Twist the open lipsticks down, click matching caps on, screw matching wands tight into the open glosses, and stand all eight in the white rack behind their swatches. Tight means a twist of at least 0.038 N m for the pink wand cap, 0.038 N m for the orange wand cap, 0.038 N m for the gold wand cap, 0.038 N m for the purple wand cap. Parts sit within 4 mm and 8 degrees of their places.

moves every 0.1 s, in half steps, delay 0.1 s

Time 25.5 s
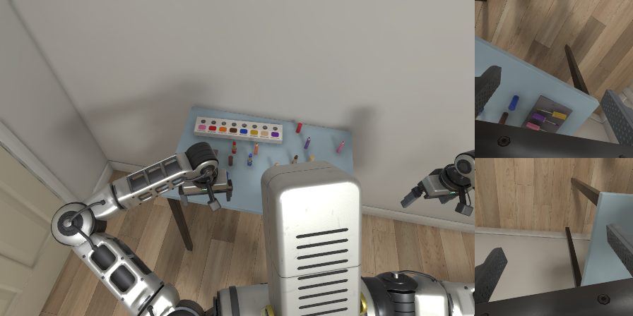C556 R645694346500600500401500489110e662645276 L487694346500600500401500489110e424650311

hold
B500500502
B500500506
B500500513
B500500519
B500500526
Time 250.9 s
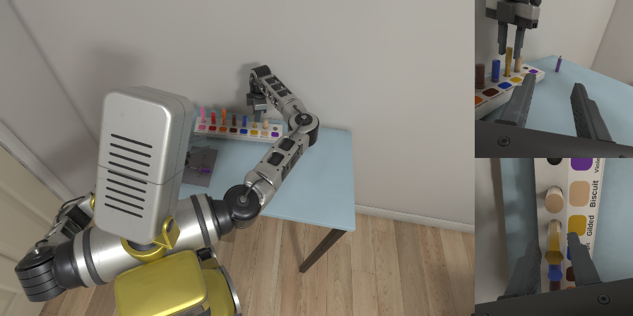C556 R529728455501600500512500401030e555664388 L483712411594500533533499406040e383719339

R500474500
R506454498500490500500
R522438490500466500500
R548446480500444500500
R583480466500434500500
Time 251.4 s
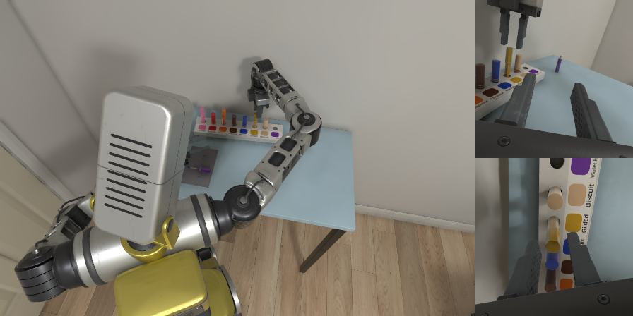C556 R531719454501600500523500403030e556662387 L483712411594500533533499406040e383719339

R607514455498430501500
R616528450498428501500
R614530451500428500500
R615532453500430500500
R607530455500434500500
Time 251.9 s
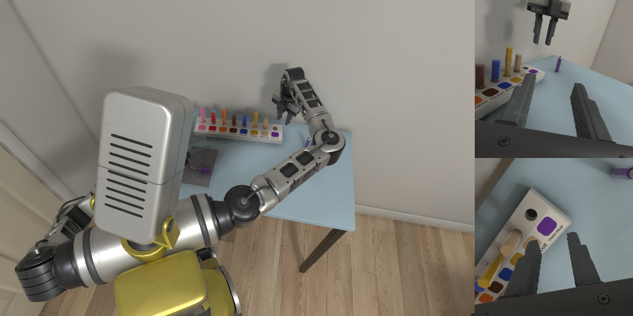C556 R555720444500600500572500430030e571665372 L483712411594500533533499406040e383719339

R593526462500442500500
R574520469500452500500
R552514478500466500500
R532508487500480500500
R513504496
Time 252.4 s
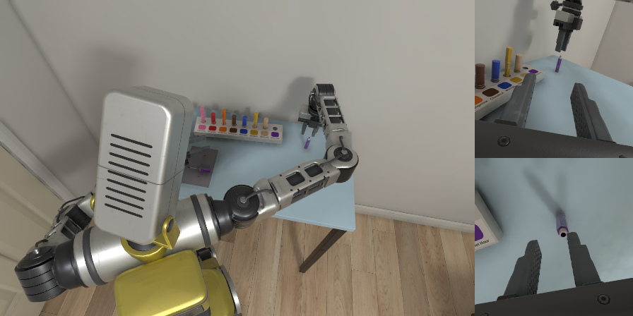C556 R580727433500600500597501478030e577667361 L483712411594500533533500406040e383719339

R504502499499498498500
hold
hold
R498518501
R498536501499500503500
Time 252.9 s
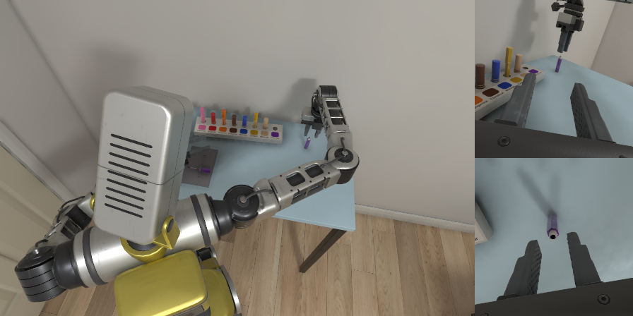C556 R582728433500600500598500481030e577667361 L483712411594500533533500406040e383719339

R498544501
R500542500
R500532500
R500522500
R500512500
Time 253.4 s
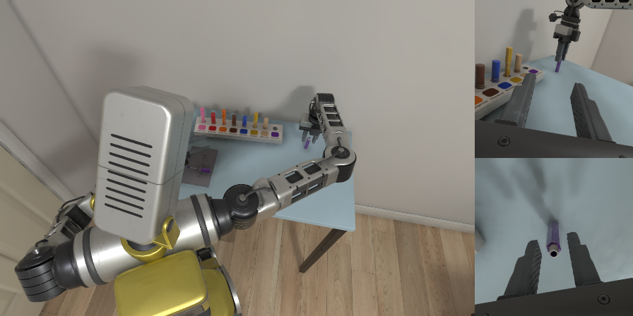C556 R582737433499600500598501481030e576668363 L483712411594500533533500406040e383719339

R500506500500500500470
hold
hold
hold
R500496500
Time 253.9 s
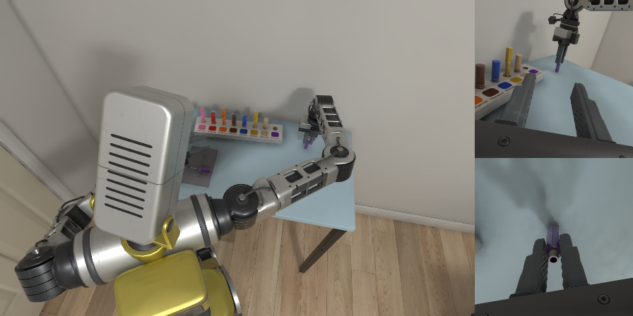C556 R582739433499600500598501481015e576668363 L483712411594500533533500406040e383719339

R500476500
R500452500500496500500
R493430498500474500500
R482420498500448500500
R455426492500422500500
